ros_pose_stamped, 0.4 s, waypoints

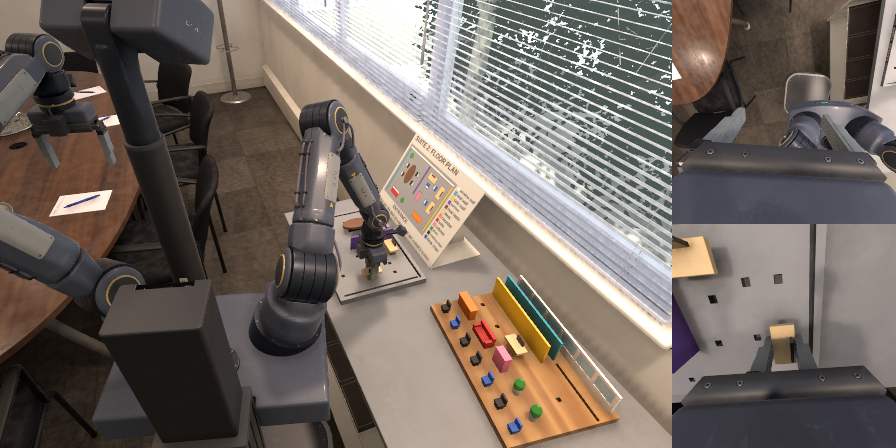R 344 -387 48, 0 0 -100, -97 -24 0, 29. L 277 271 513, 0 0 -100, 0 -100 0, 110. Base. Camera -568 -225 958, 79 -5 -62, -8 -100 -2
right_pose: {position: {x: 0.3436, y: -0.3867, z: 0.0476}, orientation: {x: -0.789, y: 0.615, z: -0.001, w: 0.001}}
right_gripper: {position: 0.0290}
left_pose: {position: {x: 0.2774, y: 0.2706, z: 0.5132}, orientation: {x: -1.000, y: 0.000, z: 0.001, w: 0.000}}
left_gripper: {position: 0.1100}
base: {forward: 0.0000, left: 0.0000, turn_left: 0.000}

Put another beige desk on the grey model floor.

right_pose: {position: {x: 0.3436, y: -0.3867, z: 0.0436}, orientation: {x: -0.789, y: 0.615, z: 0.000, w: 0.001}}
right_gripper: {position: 0.0440}
left_pose: {position: {x: 0.2775, y: 0.2702, z: 0.5133}, orientation: {x: -1.000, y: 0.000, z: 0.000, w: 0.000}}
base: {forward: 0.0001, left: -0.0006, turn_left: 0.000}
